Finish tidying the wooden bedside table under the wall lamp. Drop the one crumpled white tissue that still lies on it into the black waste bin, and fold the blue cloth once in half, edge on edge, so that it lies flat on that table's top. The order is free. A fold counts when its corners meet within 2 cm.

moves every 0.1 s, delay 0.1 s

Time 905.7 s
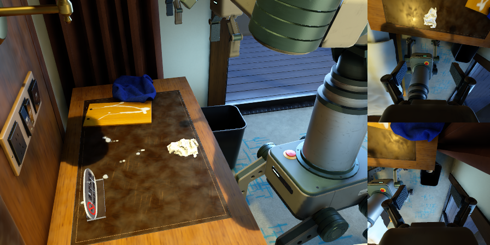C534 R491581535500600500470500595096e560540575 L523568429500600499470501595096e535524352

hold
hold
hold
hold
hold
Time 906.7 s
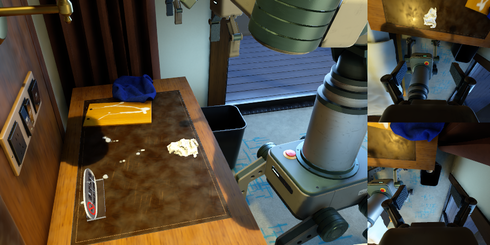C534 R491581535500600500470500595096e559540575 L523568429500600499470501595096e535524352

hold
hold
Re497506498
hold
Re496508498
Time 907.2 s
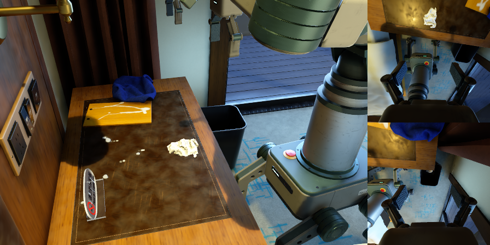C534 R491582535500600500470500595096e559541575 L523568429500600499470501595096e535523352

Re496509498
Re497511498
Re495509497
Re495510497
R502501499e496510497 L501500497500501500460
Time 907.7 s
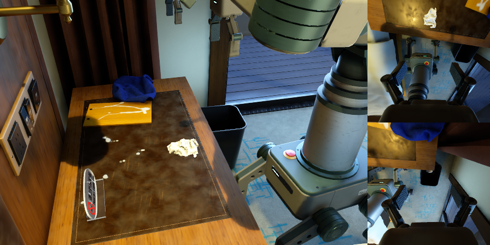C534 R491581535499600500470500595096e558547574 L523568429500600499470501595096e535523352

R506510497e503510499 L501503488500503500460
R512521495500499500500e509510500 L502506478500506500460
R518534493 L502511467500509500462
R521541491500499501500 L502514459500512501500
R523545489500498501500 L502516454500514500500
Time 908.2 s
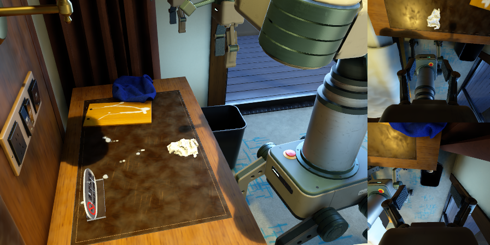C534 R494589534500600500469500595096e562555573 L523571423500600499476501597061e538527343

R523544486500498500500 L502515453500514500500
R521541478500498500500 L502516453500513500500
R518535468 L502516453500513500500
R512525458499498500500 L502516453499514500500e531509468
R506515453499498500500e458481498 L501515456499513501500e530506473
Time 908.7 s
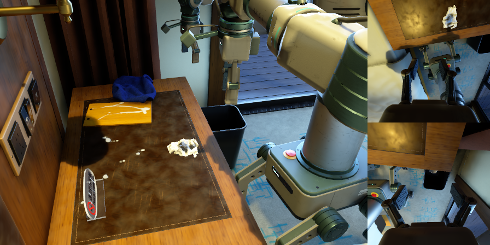C534 R505614525500600501466499594096e569561572 L524580398500600500501500600050e553535321

R502505461499498500500 L501512466499510500500
R500499472e466483494 L502508475500507500500
R499497477e479507491 L502506480500506500500
R499496478e489532486 L501506480499506501500
R498497468500499500500e487552476 L501509472499508500500
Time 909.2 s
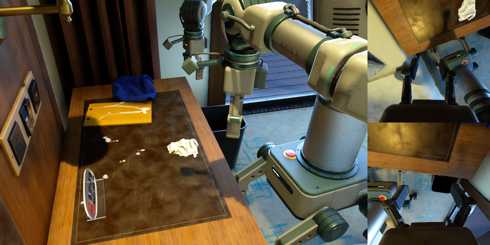C534 R507620503500600501463499593096e551555570 L525588378500600500522500597050e566538310

R498497455500498500500e479561462 L502512462500511500500
R497496446500498501500e469552455 L502515457500513500500
R497496445500498501500e461532456 L502515458500512501500
R497496445500498500500e457517457 L502511466500509501500
R498496446500498500500e458508456 L501507477500507500500
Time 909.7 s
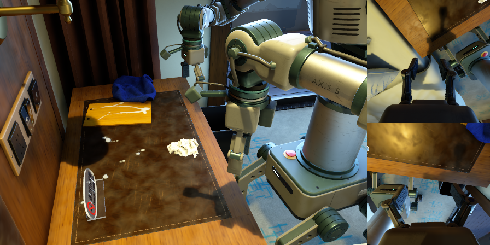C534 R506619482500600500461500592096e537580551 L525595361500600500540500592050e582540302

R498496446499498500500e460501456 L501503488499504500500
R498497446499498500500e462496456
R497498446499498500500e463491454 L501499499
R497497447499498500500e466486454 L501498500
R498497449e473489453
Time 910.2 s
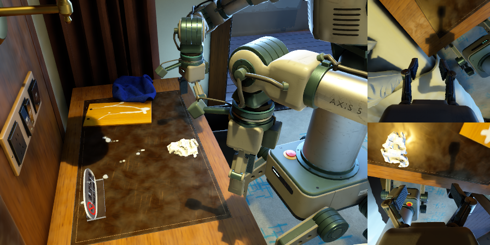C534 R504619449500600501457499591096e515580526 L525598351500600500547500588050e586541300

R498497451499499500500e479490455
R498498460e485491463
R499497472498499500500e492495474
R500498485
R500499495
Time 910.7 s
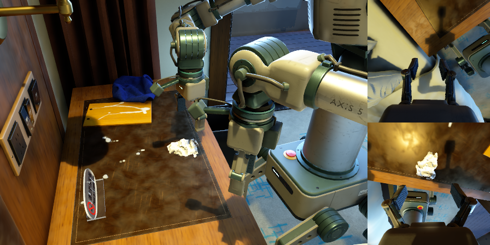C534 R502618425499600501455499589096e504574504 L525598351500600500547500588050e586541300

hold
hold
hold
hold
R501498501 L501497501
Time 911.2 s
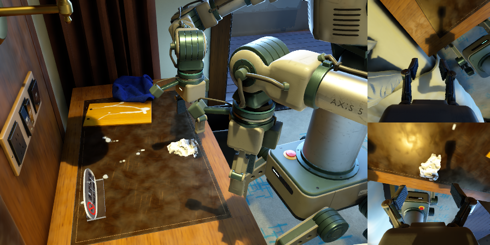C534 R502618424500600500455500589096e504575503 L525598351500600500547500588050e586541300

R502497501
hold
hold
R499501501
R497509501
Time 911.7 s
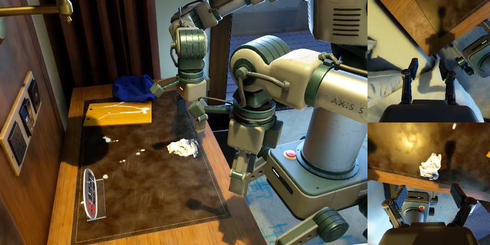C534 R503617424500600500455500589096e504575503 L526598351500600500547500588050e586540300

R496518501
R495527501500500499500
R494532500
R496533500
R499530501
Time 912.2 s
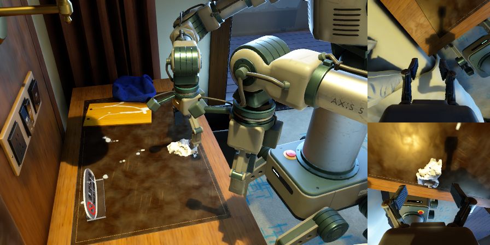C534 R500627424501600500455500589096e507579503 L526598351500600500547500588050e586540300

R500524501
R500516500499500501460
R501507500499500501460
R501500501500500500460
R501497501500500500460
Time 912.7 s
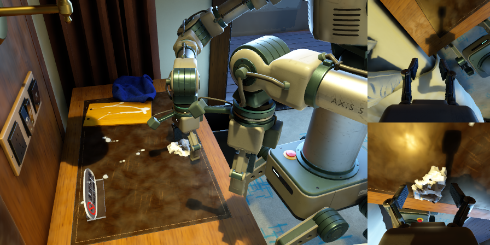C534 R500641424500600500455500589088e510583503 L526598351500600500547500588050e586540300

R500497501500500500460
R500497501500500500490
R500497501500500500490
R501497500500500500490
R501495501500500500490
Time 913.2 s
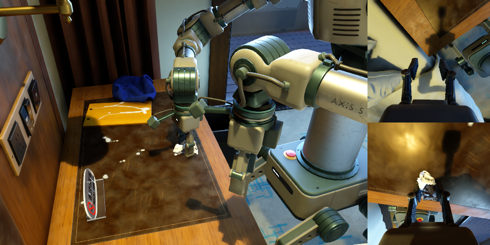C534 R499641424501600500455500589031e510583503 L526598351500600500547500588050e586540300

R500487504499500500490e495493503
R499478507
R499469509500500500490
R498464510501500500490
R498470509500500500493
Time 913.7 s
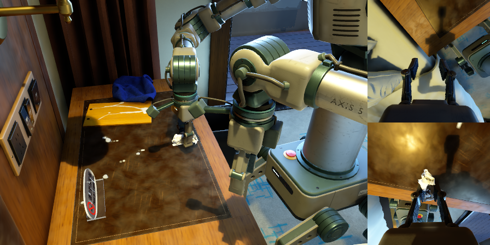C534 R499632426500600500455500589014e507579506 L526598351500600500547500588050e586541300

R499479506500500500495
R500489504
R500496502500500500495
hold
hold
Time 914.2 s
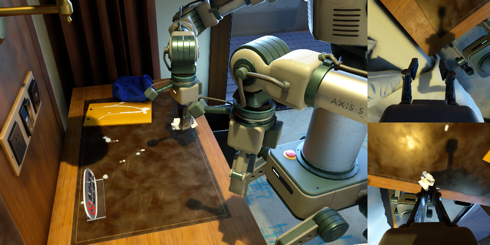C534 R498623429500600500455500589002e506576508 L526598351500600500547500588050e586541300

hold
R502498512500499499500
R503498525499498498500
R504498538498497496500
R504498547497496495500
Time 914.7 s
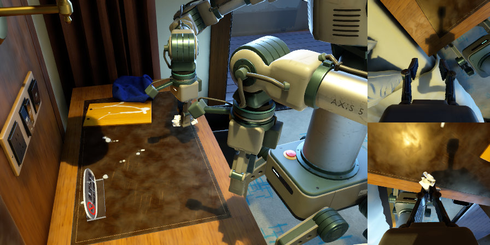C534 R499622434501600499454501589002e507575514 L526598351500600500547500588050e586541300

R504498551497496495500e517485551
R505498552497496496500
R505498553497496496500
R505499553498496495500
R504498553498496495500
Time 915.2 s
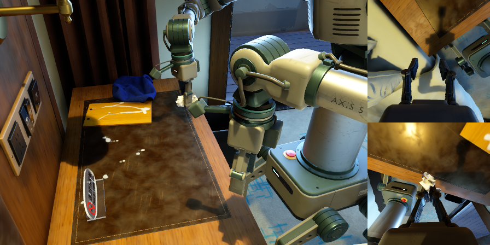C534 R501622461509599494448510585002e518567542 L526598351500600500547500588050e586540300

R504498552497496495500
R505498552497496495500 L501498501
R505498552497496495500
R504498552497496496500
R505498552498496496500
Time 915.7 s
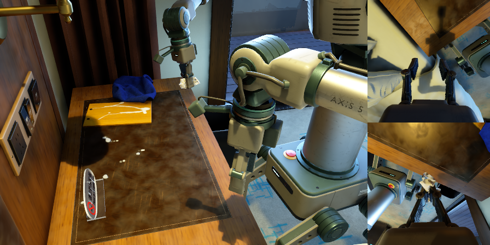C534 R503622490519598489443520580002e534551563 L526597352500600500547500588050e586540300

R506499552498496495500
R507501551497496495500
R512506550497496496500
R517511547497495497500
R522517543498494498500
